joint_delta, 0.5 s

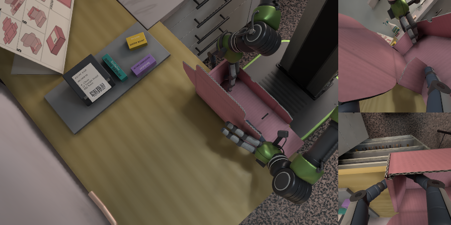R joints -37 -10 97 -44 -98 -48, 411 -106 920, 36 -2 -93, -1 100 -2, 47, tips 0 -14 143, 12 30 148, -12 69 149. L joints 9 20 46 41 -99 -84, 501 78 958, 4 -99 -13, -58 8 -81, 126, tips 0 75 146, 12 -74 147, -12 -74 147. Torso joints 816. Base. Camera 773 222 1996, -13 -29 -95, -76 65 -9

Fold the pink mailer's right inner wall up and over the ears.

R499502499500499499453t500531480i500490500m500456504 L500493505490517489500t500525484i500500499 T499 B500500500
